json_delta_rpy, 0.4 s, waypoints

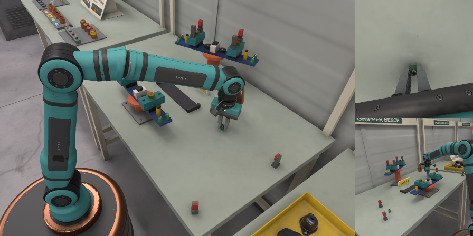R 733 -173 19, -1 0 -100, -63 78 0, 14. Base. Camera 221 -806 787, 32 67 -67, 90 -44 0

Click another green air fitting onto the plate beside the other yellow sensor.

{"arm": {"position": {"x": -19.1, "y": 30.8, "z": 72.5}, "grip": 0.00}}
